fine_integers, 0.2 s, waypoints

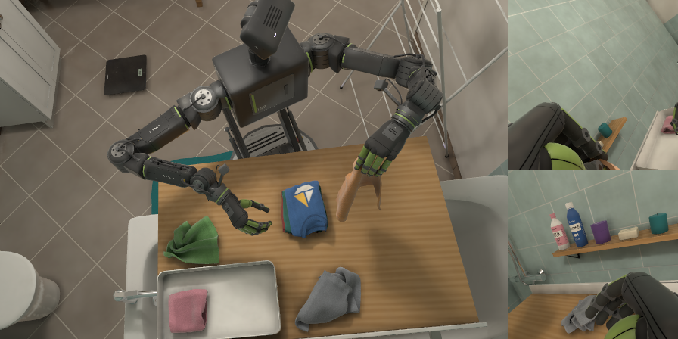R 474 -203 1071, 36 77 -53, 93 -30 20, 32, tips 15 24 124, 21 70 125, 4 70 125, -13 71 122, -28 72 109. L 523 64 1288, 21 -52 -83, -31 77 -56, 0, tips 16 -41 124, 22 -51 126, 3 -47 126, -13 -47 122, -27 -49 109. Base. Camera 805 -252 2248, -38 6 -92, 41 90 -11
47414,-20289,107115,-18843,-15330,-12150,3156,1478,2370,12449,2061,7022,12535,394,7031,12531,-1271,7056,12187,-2774,7246,10904,52344,6374,128831,-5526,28502,-8816,0,1602,-4075,12422,2183,-5096,12588,256,-4688,12559,-1268,-4689,12193,-2717,-4932,10935,0,0,0

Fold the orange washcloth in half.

48255,-16493,107218,-18941,-14131,-12650,3168,1490,2348,12452,2058,7026,12533,400,6975,12546,-1268,7061,12184,-2766,7181,10905,53796,9845,128527,-6002,28343,-8703,0,2075,-7848,10233,1804,-2743,11394,549,-3600,11938,-1268,-4687,12195,-2708,-4929,10935,3,3,-1
